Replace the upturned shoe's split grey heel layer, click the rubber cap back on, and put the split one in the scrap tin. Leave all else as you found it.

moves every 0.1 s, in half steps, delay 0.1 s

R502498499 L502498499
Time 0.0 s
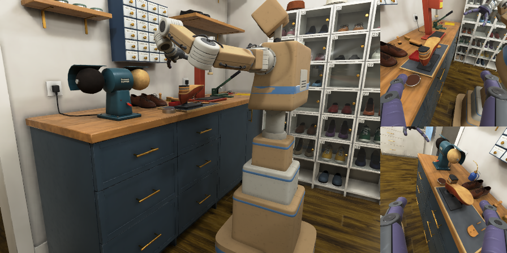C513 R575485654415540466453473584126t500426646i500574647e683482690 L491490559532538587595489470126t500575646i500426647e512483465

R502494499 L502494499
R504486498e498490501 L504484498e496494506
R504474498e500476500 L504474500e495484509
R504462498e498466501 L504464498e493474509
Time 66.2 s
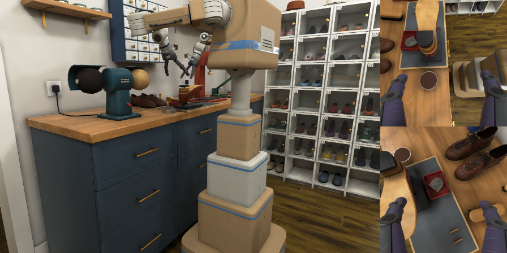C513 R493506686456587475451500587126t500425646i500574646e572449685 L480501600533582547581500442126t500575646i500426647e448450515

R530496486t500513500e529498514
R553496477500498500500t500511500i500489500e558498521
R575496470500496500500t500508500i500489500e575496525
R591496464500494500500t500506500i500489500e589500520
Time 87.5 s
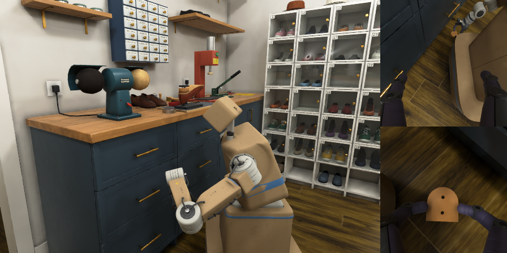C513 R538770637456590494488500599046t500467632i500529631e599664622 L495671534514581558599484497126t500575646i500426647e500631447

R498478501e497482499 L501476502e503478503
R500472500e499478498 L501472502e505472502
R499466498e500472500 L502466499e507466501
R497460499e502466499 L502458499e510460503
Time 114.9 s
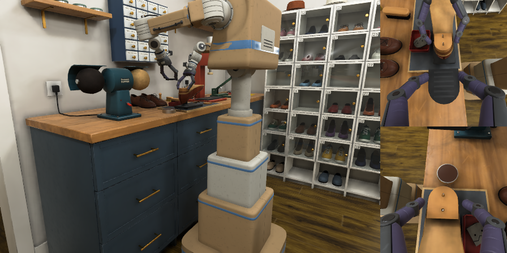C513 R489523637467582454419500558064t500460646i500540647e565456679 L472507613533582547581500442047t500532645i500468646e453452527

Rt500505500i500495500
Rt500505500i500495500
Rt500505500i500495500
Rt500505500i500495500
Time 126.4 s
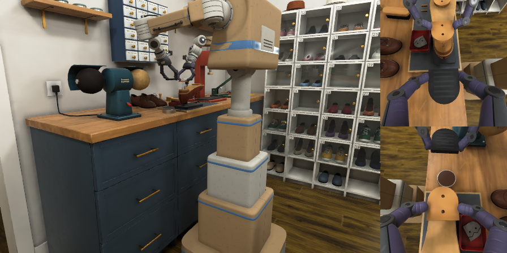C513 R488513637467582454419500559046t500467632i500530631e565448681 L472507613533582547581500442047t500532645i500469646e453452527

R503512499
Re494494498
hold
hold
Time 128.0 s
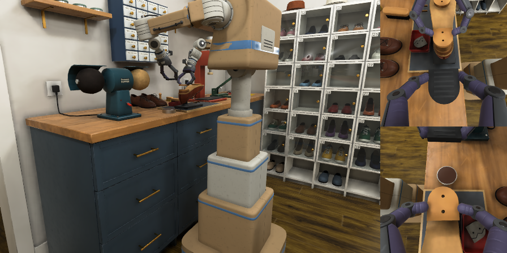C513 R489518637468583455420501560046t500468631i500530632e565449680 L472507613533582547581500442047t500532645i500469646e453452527

R502514497
R504516498
R504516498
R502514497
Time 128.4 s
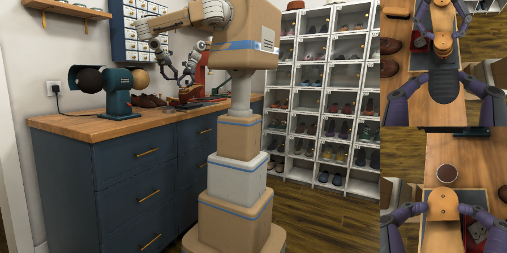C513 R489522637468583455420502561046t500468631i500530632e564451680 L472507613533582547581500442047t500532645i500469646e453452527

R501508498
hold
hold
hold
Rt500506498i500491498
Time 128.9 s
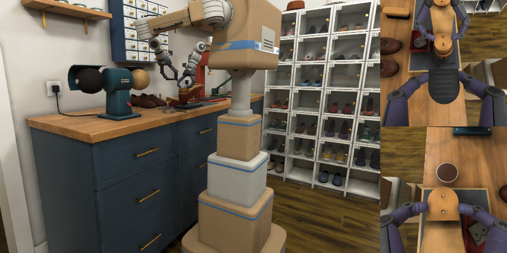C513 R489524637467583455420501560046t500467631i500530631e564452679 L472507613533582547581500442047t500532645i500469646e453452527

R504498498t500501500i500499500
Rt500498503i500502500
R501496498t500495506i500505502
Rt500495506i500506503
R502492497t500497504i500504503
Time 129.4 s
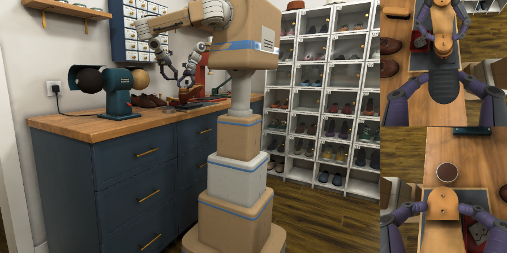C513 R489523637467583455420501561052t500464636i500533632e564452679 L472507613533582547581500442047t500532645i500469646e453452527

R504482498t500501500i500504504
R503470499t500502498i500502503
R507454504
R514442514t500499499
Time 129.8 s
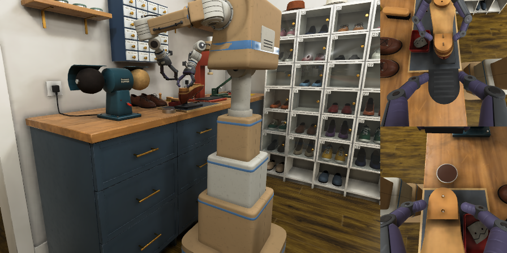C513 R489520637467583455421501561057t500464637i500537636e564451680 L472507613533582547581500442047t500532645i500469646e453452527

R532456538i500499500
R548478561499498502500
R558492575
R560496579499498502500e557486523
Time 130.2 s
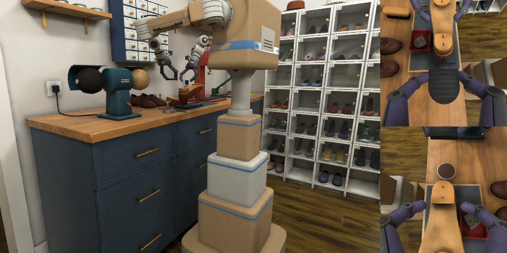C513 R495512645467583455420501560057t500463636i500537637e572446684 L472507613533582547581500442047t500532645i500469646e453452527

R556496574499498502500
R550496562499498502500
R538498547
R523498527
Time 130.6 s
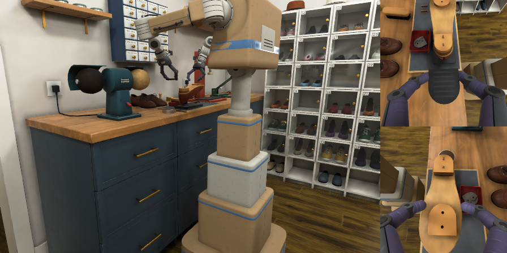C513 R507512662466582454420500559057t500463636i500537637e585444689 L472507613533582547581500442047t500532645i500469646e453452527

R511496512
R503496499
hold
hold
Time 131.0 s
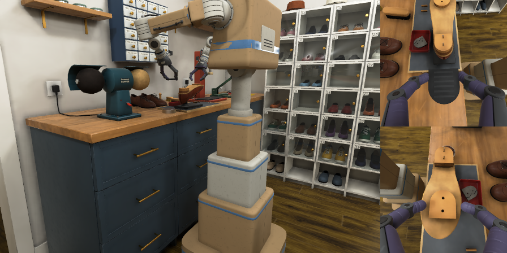C513 R510512666466582454419500559057t500463636i500537637e587444689 L472507613533582547581500442047t500532645i500469646e453452527

hold
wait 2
R500496493
hold
hold
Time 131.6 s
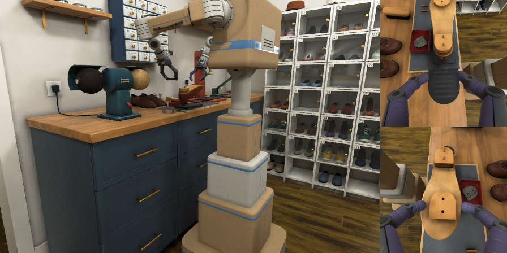C513 R509512665466582454419500559057t500463636i500537637e587444689 L472507613533582547581500442047t500532645i500469646e453452527

hold
R502504497
R501512498
R499520497501500503500
R499524497
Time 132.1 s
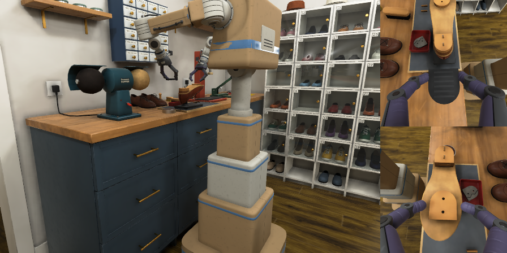C513 R509513665466582454419500559057t500463636i500537637e587444689 L472507613533582547581500442047t500532645i500469646e453452527

R502520497500500500500
R502514497
hold
hold
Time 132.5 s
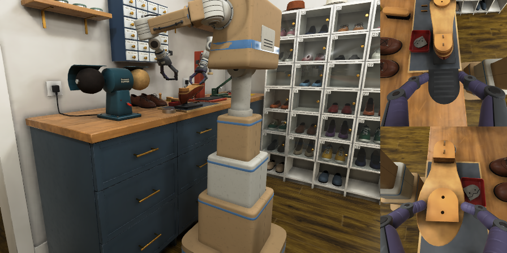C513 R509518665466582453419500559057t500463636i500537637e587447689 L472507613533582547581500442047t500532645i500469646e453452527

Rt500502498i500495494
Rt500505495
Rt500505495i500496495
Ri500496498
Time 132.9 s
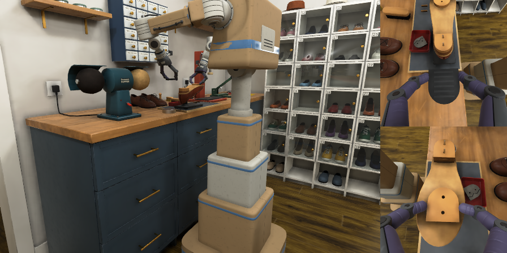C513 R509518665466582454419500559050t500466633i500532632e586447689 L472507613533582547581500442047t500532645i500469646e453452527

Rt500500503i500497500
Rt500500504i500495499
R502498497t500501503i500494498
Rt500504497i500494498 Lt500470491i500544478
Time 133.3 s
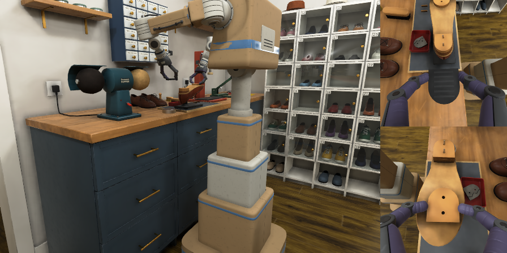C513 R509518666466582454419500559048t500466634i500530631e587447689 L472507613533582547581500442047t500532645i500469646e453452527

Rt500505496i500493498
Rt500506496
Ri500492497
Ri500491497 Lt500468489i500543479
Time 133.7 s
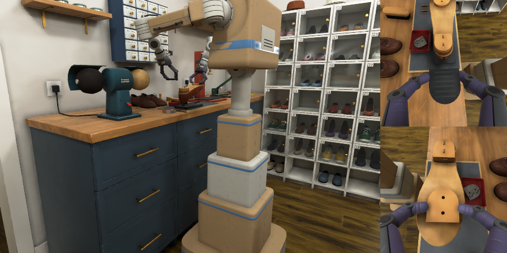C513 R509518666466582454419500559046t500468632i500530631e587447689 L472507613533582547581500442047t500534646i500470645e453452527

R502492497t500506498i500490497
R501484496i500489496
R495478489t500507497i500488496
R491478482
R478486464t500509497i500486495
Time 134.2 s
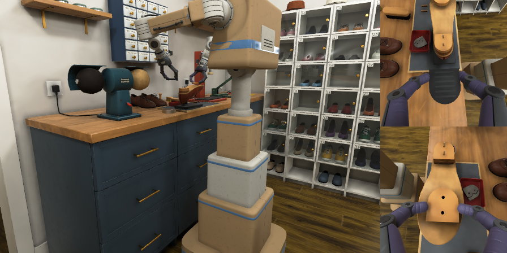C513 R509516665466582454419500559046t500467632i500530631e587446689 L472507613533582546581500442047t500533646i500470645e453452527

R466492446
R457496435500498500500t500510496i500485494e452500485
R454496433
R455498431t500511495i500483493
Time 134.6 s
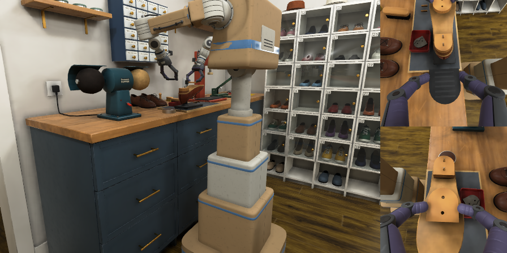C513 R502514655466582453419500559046t500467632i500530631e580446687 L472507613533582546581500442047t500533646i500470645e453452527

R455496431
R459498436
R465500445
R478506464
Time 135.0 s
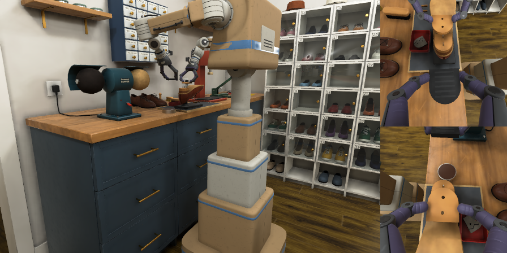C513 R492515641467582453419500558046t500467631i500530631e569448683 L472507613533582547581500442047t500533646i500470645e453452527

R491512482
R498508492
hold
R503498499
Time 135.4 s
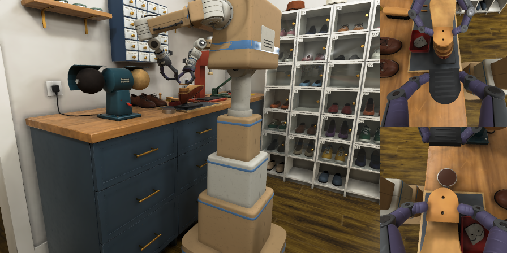C513 R488517636466582453419500558046t500467631i500530631e565450680 L472507613533582547581500442047t500533646i500470645e453452527

hold
hold
R503500499499500497500
R503504499497498493500
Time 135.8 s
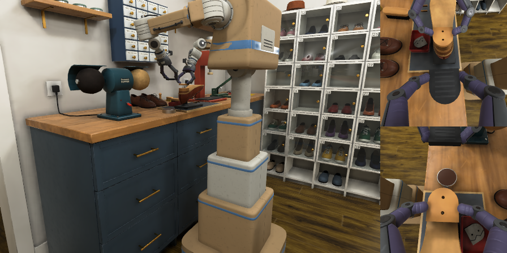C513 R488517637466582453419500558046t500467631i500530631e565450680 L472507613533582547581500442047t500533646i500470645e453452527

R501510498499498494500
R502514497501500496500
R504516498
R504514498
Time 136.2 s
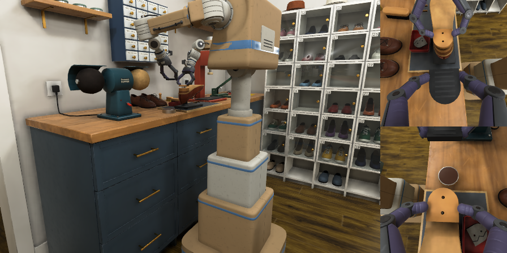C513 R488519637470583452419504558046t500467631i500530631e563450679 L472507613533582547581500442047t500533646i500470645e453452527

R503508499 Li500542480
hold
hold
hold
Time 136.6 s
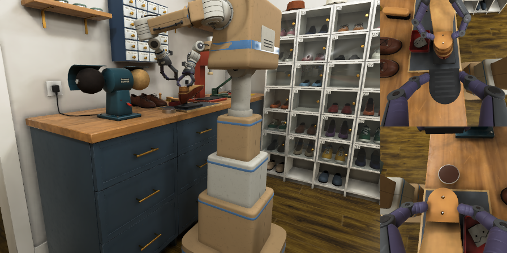C513 R489522637470583453419504558046t500467631i500530630e563452679 L472507613533582547581500442047t500533646i500470645e453452527

Rt500507498i500490497
R501496498t500501500i500498500
Rt500498502i500502500
Rt500496505i500504502
R504494498t500495507i500505504
R504492498
R502484497t500501499i500504504
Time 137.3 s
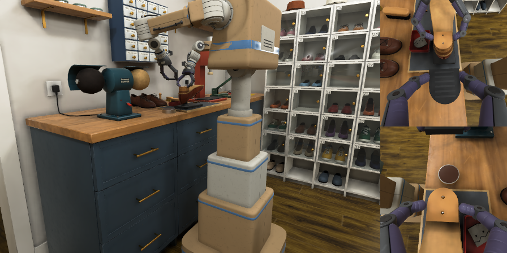C513 R489521637470583453419504558054t500462637i500533633e563451679 L472507613533582547581500442047t500533646i500470645e453452527

R503474499 L503498499
R510458507 L510498507
R518450517t500500499 L520500521
R534456539502500501500t500499501e532468521 L534504539
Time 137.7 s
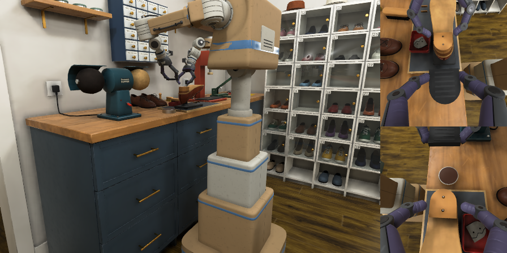C513 R489515638470583453419504558056t500464635i500537636e564449680 L473507615533582547581500442047t500533646i500470645e453452528

R548472561t500499501e548474525 L544506556499502502500
R554480570502500501500e550482526 L551506568
R554482570502500501500e552482520 L553508569
R554482570502500501500e547486520 L550510565499500502500
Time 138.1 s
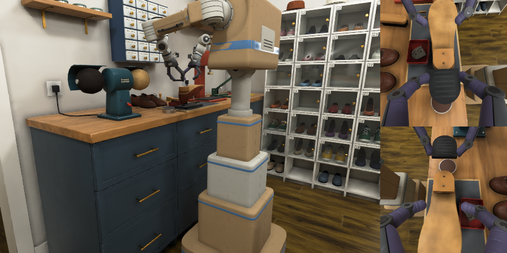C513 R499509651469583454419502559057t500463636i500537636e574443685 L482509628533583546581500441047t500533646i500470645e459452540

R554482567502500501500e547486517 L544512556
R548484558503500499500 L528516533
R540486551503500499500 L512522511502500501500
R529488536503500499500 L503512499
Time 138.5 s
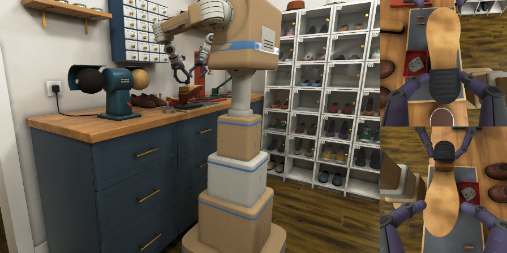C513 R510506666468583455419500559057t500463636i500537636e586440689 L490513639533583545581500441047t500533646i500470645e468451553

R518492519
R510496507
R504496501
hold
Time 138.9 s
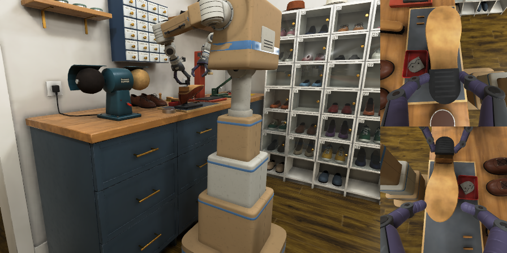C513 R513505671468584456419500559057t500463636i500537636e589439690 L490515639533583545581500441047t500533646i500470645e468452553

hold
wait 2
L500496493
hold
L500498493
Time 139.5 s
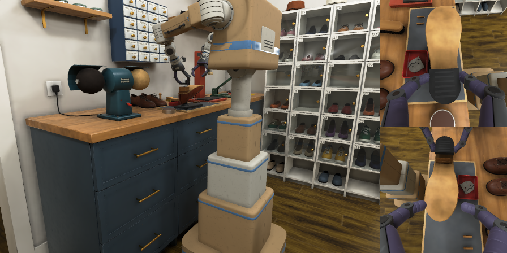C513 R513505671468584456419500559057t500463636i500537636e589439690 L490515639533583545581500441047t500533646i500470645e468452553

R501498496 L502498494
hold
hold
L502502497
